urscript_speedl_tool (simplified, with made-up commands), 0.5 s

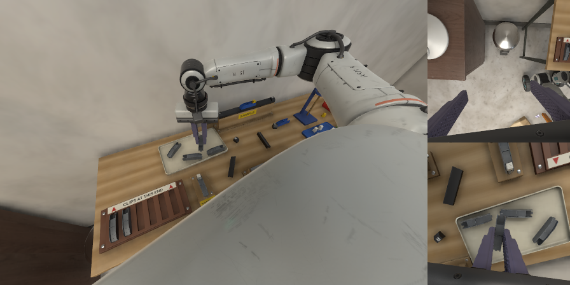R -50 437 352, 1 100 1, -100 1 1, 17. L -549 186 -151, 0 100 0, 82 0 57, 128. Base. Head -35 52. Camera 1311, 0 79 61, 100 0 0

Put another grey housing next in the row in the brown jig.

right: speedl(in_tool([0.190, 0.115, -0.001, -0.01, 0.01, 1.91]), a=5)
right: rq_move(255)
left: speedl(in_tool([0.000, 0.000, 0.000, 0.00, 0.00, 0.00]), a=5)
left: rq_move(0)
set_base([0.000, 0.000, 0.000])
set_head([0.00, 0.00])
